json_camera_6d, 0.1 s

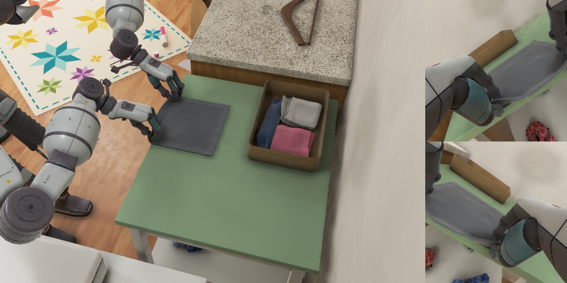R -204 -25 1418, 34 67 66, 91 -6 -41, 0, tips 22 49 152, 30 70 154, 6 66 153. L -150 -167 1539, 31 71 63, -88 -4 48, 0, tips 23 -48 152, 30 -69 154, 6 -66 154. Camera 1079, -1 -65 -76
{"right": {"position": [-0.204, -0.025, 1.418], "rotation": [0.228, -0.744, 0.629, 0.911, -0.065, -0.407], "gripper": 0.000, "thumb": [0.022, 0.049, 0.152], "index": [0.030, 0.070, 0.154], "middle": [0.006, 0.066, 0.153]}, "left": {"position": [-0.150, -0.167, 1.539], "rotation": [-0.368, 0.705, -0.607, -0.875, -0.042, 0.482], "gripper": 0.000, "thumb": [0.023, -0.048, 0.152], "index": [0.030, -0.069, 0.154], "middle": [0.006, -0.066, 0.154]}}

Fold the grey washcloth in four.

{"right": {"position": [-0.204, -0.029, 1.413], "rotation": [0.228, -0.745, 0.627, 0.914, -0.059, -0.402], "gripper": 0.000, "thumb": [0.024, 0.065, 0.146], "index": [0.029, 0.059, 0.150], "middle": [0.006, 0.062, 0.151]}, "left": {"position": [-0.149, -0.170, 1.535], "rotation": [-0.368, 0.705, -0.606, -0.878, -0.048, 0.477], "gripper": 0.000, "thumb": [0.024, -0.063, 0.146], "index": [0.029, -0.059, 0.150], "middle": [0.006, -0.062, 0.152]}}
